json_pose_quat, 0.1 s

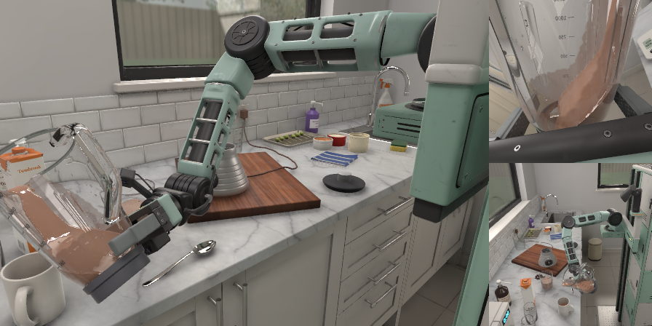R 439 411 166, -43 90 -1, 75 35 -56, 105. Camera 23 506 422, 72 -62 -31, -65 -76 0
{"arm": {"position": [0.439, 0.411, 0.166], "rotation": [0.679, -0.537, -0.465, -0.185], "gripper": 0.105}}

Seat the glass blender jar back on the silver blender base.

{"arm": {"position": [0.444, 0.413, 0.168], "rotation": [0.672, -0.511, -0.488, -0.219], "gripper": 0.095}}
